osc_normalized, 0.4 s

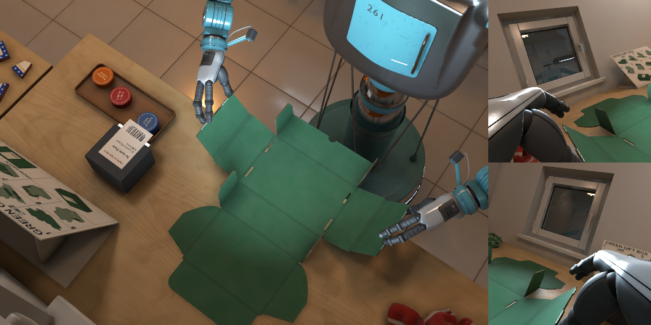R 458 -246 106, 38 53 -75, 87 6 49, 96, tips 14 -13 123, 21 106 124, 4 106 125. L 459 249 107, 38 -54 -75, -87 6 -49, 96, tips 15 12 123, 21 -106 124, 4 -106 125. Base. Camera 992 265 1382, -32 -27 -91, -60 80 -2

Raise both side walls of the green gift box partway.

[0.011, 0.382, 0.242, 0.003, 0.072, -0.140, -1.00, 0.014, 0.004, -0.002, 0.000, 0.000, 0.000, 0.000, 0.000, 0.000, 0.008, -0.384, 0.240, 0.002, 0.076, 0.133, -1.00, 0.009, 0.000, 0.001, 0.000, 0.000, 0.000, 0.000, 0.000, 0.000, 0.000, 0.000, 0.000]
